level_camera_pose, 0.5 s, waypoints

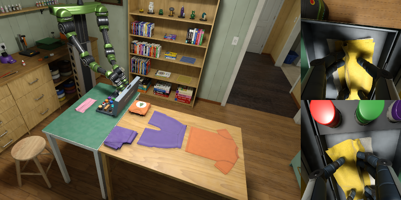R -238 1070 1507, 0 100 0, -94 0 33, 27, tips 0 -23 145, 12 22 146, -12 21 146. L -216 1070 1628, 0 100 0, 94 0 -33, 28, tips 0 23 146, 12 -22 147, -12 -22 146. Base. Camera 1895, 3 58 81, 100 -6 0
R440768627500600500406500533027t500500500i500500500m500500500 L446768657500600500594500467028t500500500i500500500m500500500 B500500500

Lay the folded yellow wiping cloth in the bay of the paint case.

R439768627499600501406499533069t500477500i500523500m500523499 L445768657499600501594501467066t500523499i500478499m500482500 B500499500
